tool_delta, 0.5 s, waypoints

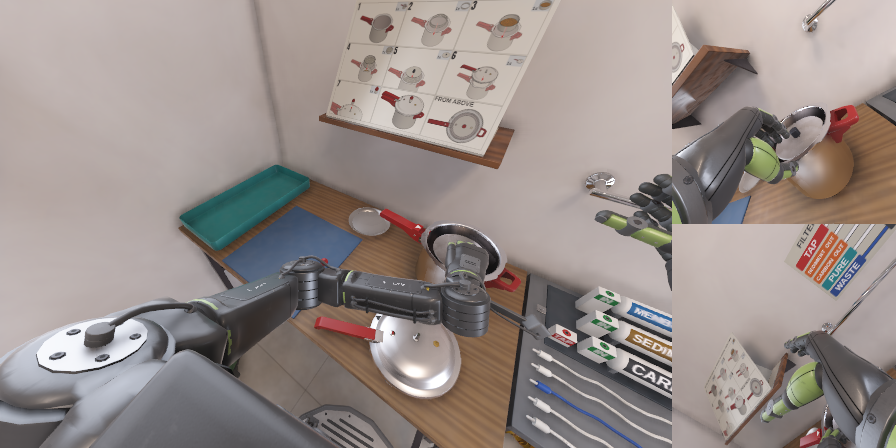R 373 172 220, -46 -16 88, 89 -10 45, 96, tips 15 -12 123, 21 106 124, 4 106 125, -13 107 122, -28 104 102. L 308 453 315, 27 87 42, -43 50 -76, 38, tips 15 -20 125, 21 -73 126, 4 -73 126, -13 -73 121, -27 -76 109. Base. Head 26 44. Camera 646, 0 69 72, 100 0 0

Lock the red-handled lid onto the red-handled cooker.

R500500500 L384632486474547468513t500507500i500493500m500493500r500492500l500494500 B500500500
